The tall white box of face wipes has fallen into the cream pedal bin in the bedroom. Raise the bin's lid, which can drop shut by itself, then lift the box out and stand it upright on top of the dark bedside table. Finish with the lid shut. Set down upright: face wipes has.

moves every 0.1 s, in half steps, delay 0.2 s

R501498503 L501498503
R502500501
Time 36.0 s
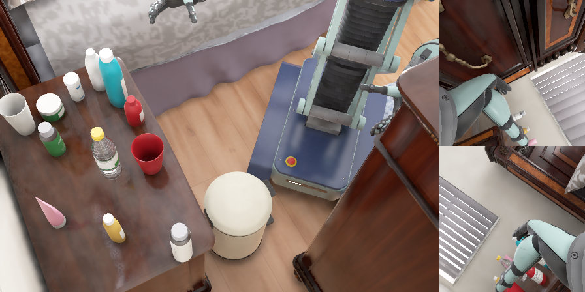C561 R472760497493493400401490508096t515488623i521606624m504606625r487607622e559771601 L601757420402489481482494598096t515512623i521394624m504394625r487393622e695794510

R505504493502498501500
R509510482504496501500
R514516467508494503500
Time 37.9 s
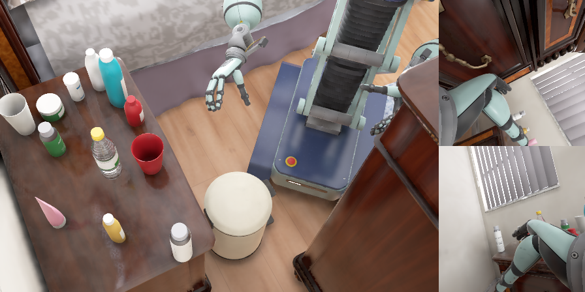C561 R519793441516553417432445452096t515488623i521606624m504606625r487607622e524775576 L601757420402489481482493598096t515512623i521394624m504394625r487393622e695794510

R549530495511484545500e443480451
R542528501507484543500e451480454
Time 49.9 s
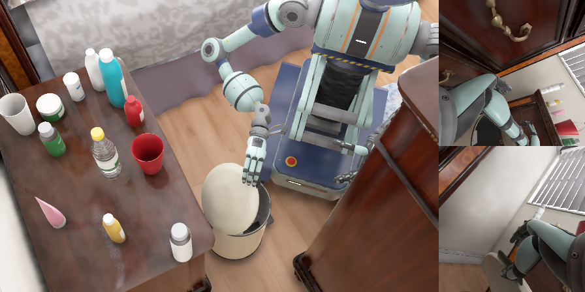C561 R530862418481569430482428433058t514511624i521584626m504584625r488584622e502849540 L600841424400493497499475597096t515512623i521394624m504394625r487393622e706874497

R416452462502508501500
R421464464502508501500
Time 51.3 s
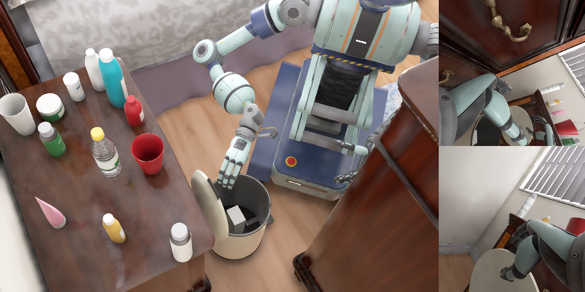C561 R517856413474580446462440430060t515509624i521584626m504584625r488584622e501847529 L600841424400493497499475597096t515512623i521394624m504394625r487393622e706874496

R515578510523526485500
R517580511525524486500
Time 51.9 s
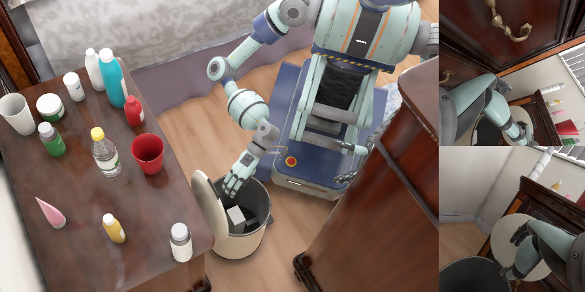C561 R523884417480595476433469433060t515509624i521584626m504584625r488584622e514857521 L600841424400493497499475597096t515512623i521394624m504394625r487393622e706874497

R507536505512512492500
R503518503
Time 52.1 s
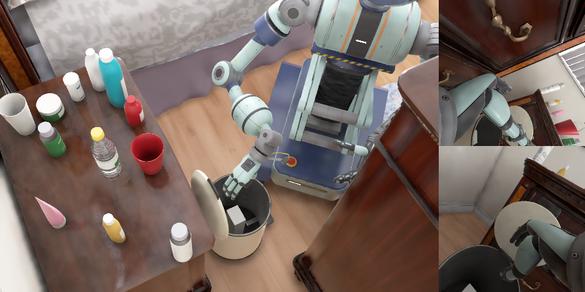C561 R524889418482597482428474435060t515509624i521584626m504584625r488584622e517859518 L600841424400493497499475597096t515512623i521394624m504394625r487393622e706874497

hold
hold
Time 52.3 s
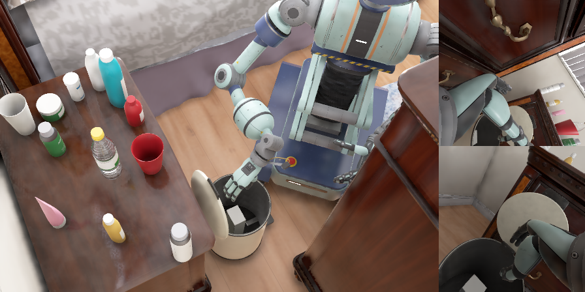C561 R525893418484598486425479437060t515509624i521584626m504584625r488584622e518860518 L600841424400493497499475597096t515512623i521394624m504394625r487393622e706874497

hold
hold
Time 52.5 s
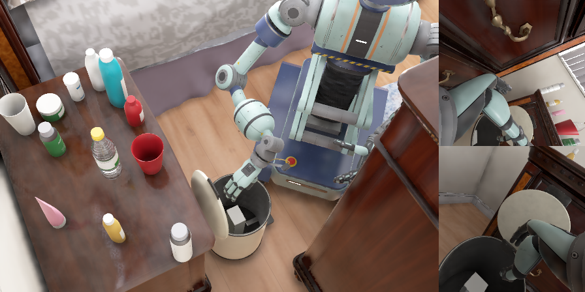C561 R524893418484598486425479437060t515509624i521584626m504584625r488584622e518860518 L600841424400493497499475597096t515512623i521394624m504394625r487393622e706874497

hold
hold
R500498500
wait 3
R502512501501504496500t500497500i500503500m500504500r500504500
R500528500502506490500t500494500i500507500m500507500r500507500
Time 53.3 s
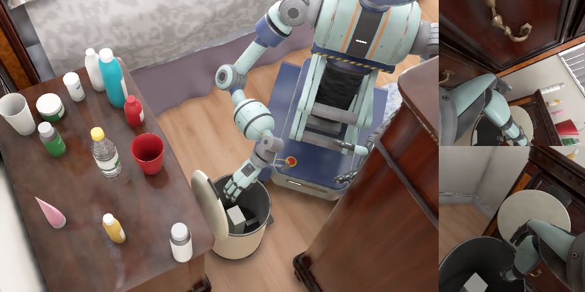C561 R524893418484598486425479437060t515509624i521584626m504584625r488584622e518860518 L600841424400493497499475597096t515512623i521394624m504394625r487393622e706874497

R499550497504510482500t500490500i500510500m500510500r500510500
R497566497505514476500i500508500m500508500r500508500
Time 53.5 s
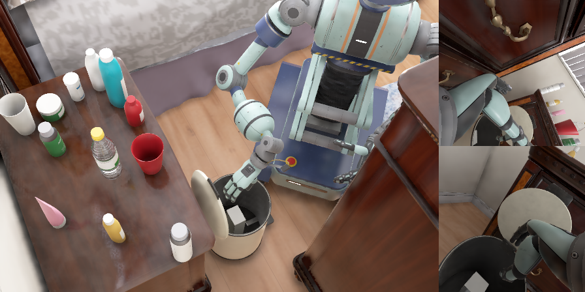C561 R524897418488599488422483439069t515505624i521589626m504589625r488590622e519860517 L600841424400493497499475597096t515512623i521394624m504394625r487393622e706874497

R500580496505518474500
R500586496504518472500e528512481
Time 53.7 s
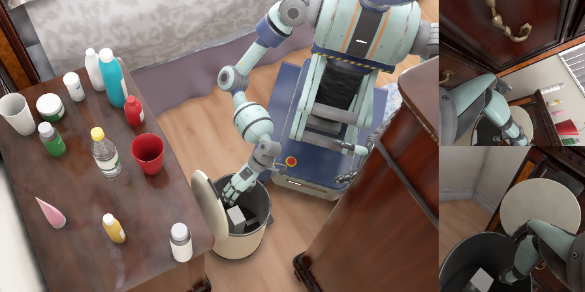C561 R524903417494599490419489442079t515500624i521594626m504594625r488594622e522862517 L600841424400493497499475597096t515512623i521394624m504394625r487393622e706874497

R498590495504518472500
R495592496503516474500
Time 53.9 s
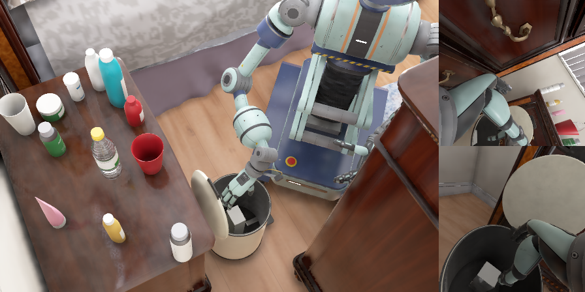C561 R525914417506599492414501449082t515499624i521595626m504595625r488596622e524863516 L600841424400493497499475597096t515512623i521394624m504394625r487393622e706874497

R498592499503512482500
R499586502502508488500
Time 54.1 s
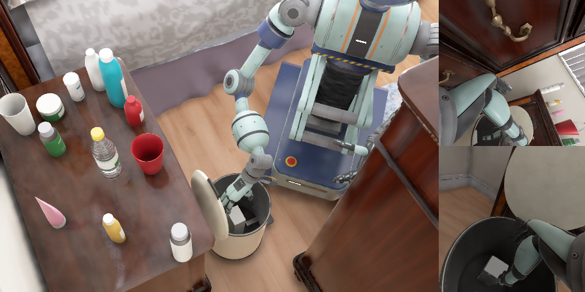C561 R524924416515599493412510454082t515499624i521595626m504595625r488596622e527864515 L600841424400493497499475597096t515512623i521394624m504394625r487393622e706874497

R502566501
R500544500
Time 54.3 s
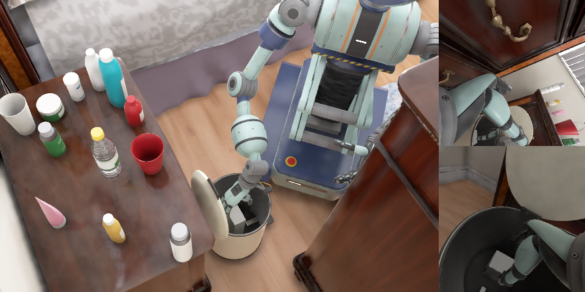C561 R525933416518598494411514456082t515499624i521595626m504595625r488596622e530866513 L600841424400493497499475597096t515512623i521394624m504394625r487393622e706874497

R499522502
hold
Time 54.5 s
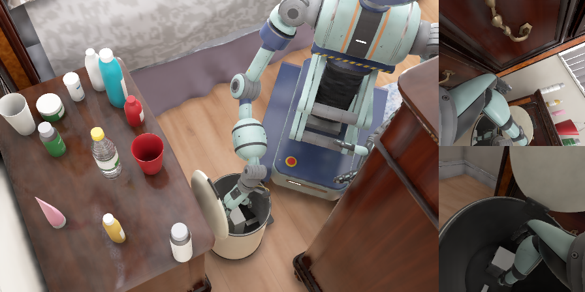C561 R524937416518598494411514456082t515499624i521595626m504595625r488596622e532866512 L600841424400493497499475597096t515512623i521394624m504394625r487393622e706874497

hold
hold
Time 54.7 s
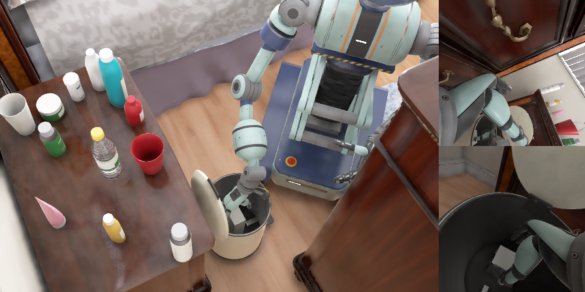C561 R524938416518598494411513456082t515499624i521595626m504595625r488596622e532866512 L600841424400493497499475597096t515512623i521394624m504394625r487393622e706874497

R502514501t500505500i500498500m500497500r500497500
R502534501t500506500i500494500m500495500r500493500
R501552503t500506500i500491500m500495500r500495500
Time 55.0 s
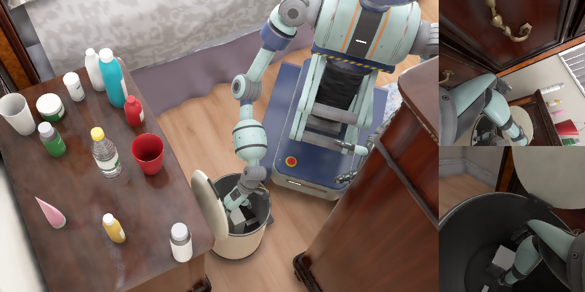C561 R524938416518598493411513456082t515499624i521595626m504595625r488596622e533866512 L600841424400493497499475597096t515512623i521394624m504394625r487393622e706874497

R499556502t500505500i500496500m500495500r500495500
R501552503t500504500i500496500m500495500r500496500
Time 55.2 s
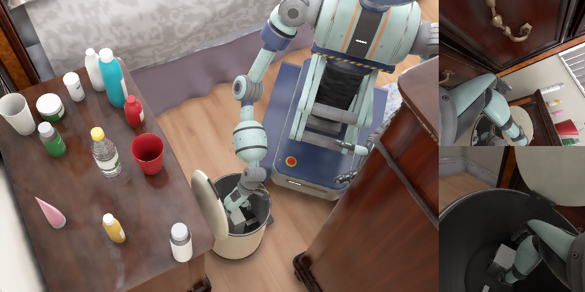C561 R524944416518598494411514456071t515504624i521589626m504591625r488590622e535867510 L600841424400493497499475597096t515512623i521394624m504394625r487393622e706874497

R501540503t500505500i500499500m500499500
R501522503t500513500i500493500m500497500
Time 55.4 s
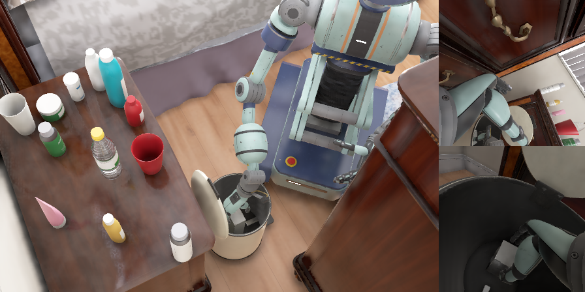C561 R525949416518598494411514456067t515506624i521588626m504589625r488589622e538867508 L600841424400493497499475597096t515512623i521394624m504394625r487393622e706874497

R499506502t500500501i500499500m500499500
Rt500497500
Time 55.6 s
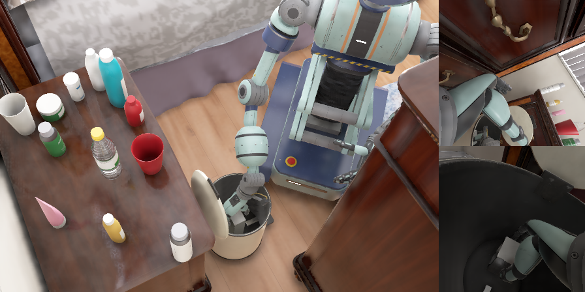C561 R525953416518598494411514456060t515511624i521585626m504587625r488587622e539867506 L600841424400493497499475597096t515512623i521394624m504394625r487393622e706874497

Rt500494500
Rt500501500i500499500m500498500r500499500
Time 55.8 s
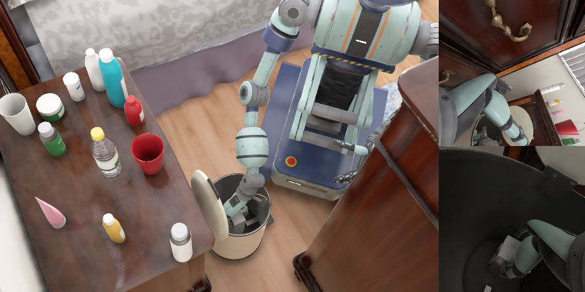C561 R524954416518598494411513456058t515512625i521584626m504586625r488587622e539867506 L600841424400493497499475597096t515512623i521394624m504394625r487393622e706874497

Rt500504500i500496500m500495500r500495500
Rm500495500
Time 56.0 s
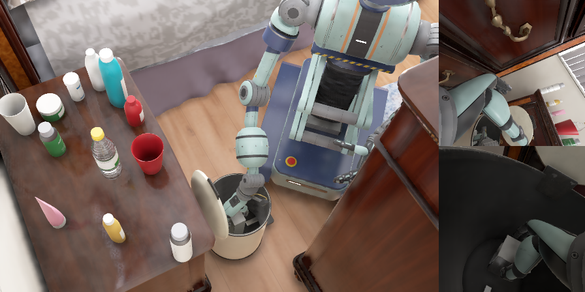C561 R524954416518598494411513456062t515509625i521585626m504586625r488587622e539867506 L600841424400493497499475597096t515512623i521394624m504394625r487393622e706874497

Rt500504500i500496500m500495500r500495500
Rt500504500i500495500m500495500r500495500
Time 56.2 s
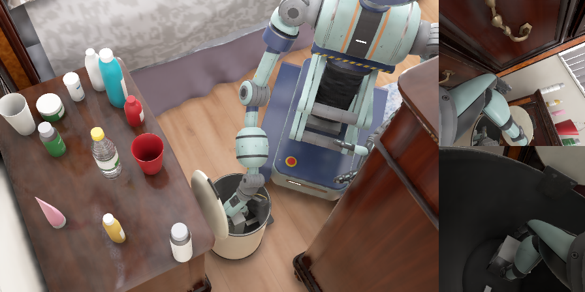C561 R524954416518598493411513456055t515512625i521582626m504582625r488583622e539867506 L600841424400493497499475597096t515512623i521394624m504394625r487393622e706874497

Rt500504500i500495500m500495500r500495500
Rt500504500i500495500m500495500r500495500
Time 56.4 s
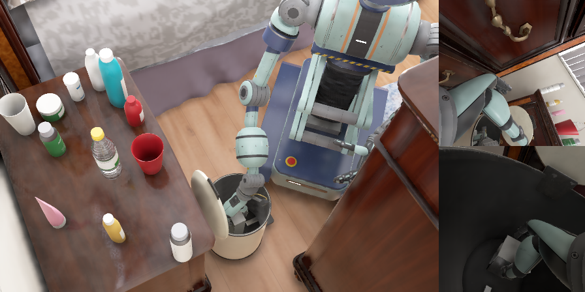C561 R524954416518598493411513456051t515514625i521580626m504580626r488580622e539867506 L600841424400493497499475597096t515512623i521394624m504394625r487393622e706874497

Rt500503500i500498500m500499500r500494500
Rt501512498i500494499m500498499r500499500
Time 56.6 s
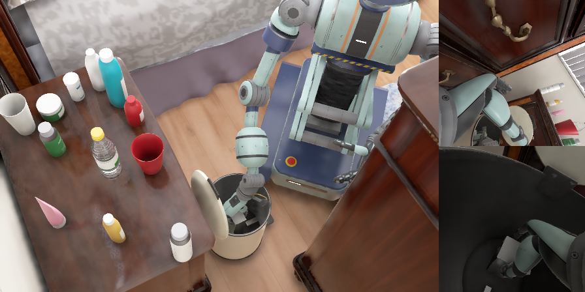C561 R524954416518598493411513456049t515514625i521578626m504578626r488578622e539867506 L600841424400493497499475597096t515512623i521394624m504394625r487393622e706874497

Rt501520496i500490498m500496498r500498499
R501494503t501523496i500489498m500494499r500497499
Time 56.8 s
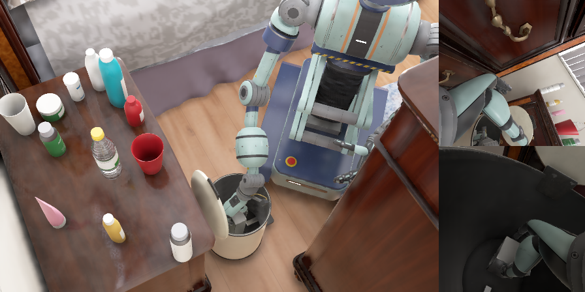C561 R524954416518598494411513456047t516515625i521577626m504578626r488576622e539867506 L600841424400493497499475597096t515512623i521394624m504394625r487393622e706874497

R502478501t501522496i500486498m500492499e492494493
R500456500
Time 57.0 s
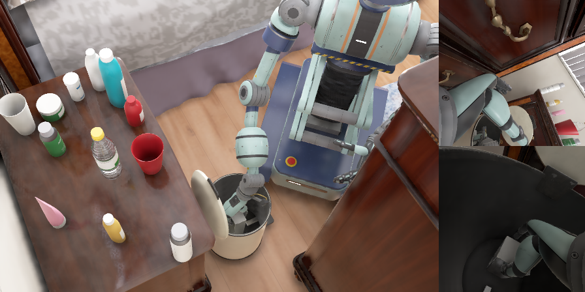C561 R524954416518598494411513456046t516517624i521577625m504578625r487577622e539867506 L600841424400493497499475597096t515512623i521394624m504394625r487393622e706874497

R498428499m500492498
R499406502t500522495i499486497
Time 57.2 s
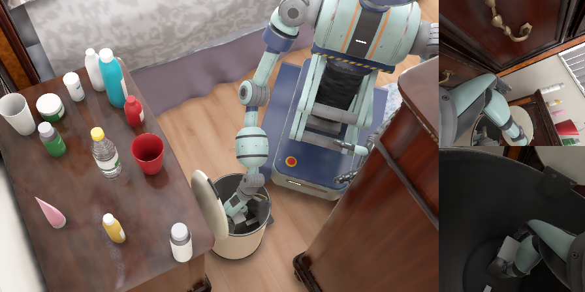C561 R525950416518598493411513456045t516517624i521577626m504577626r487577622e537867508 L600841424400493497499475597096t515512623i521394624m504394625r487393622e706874497

R499390502
R499386502
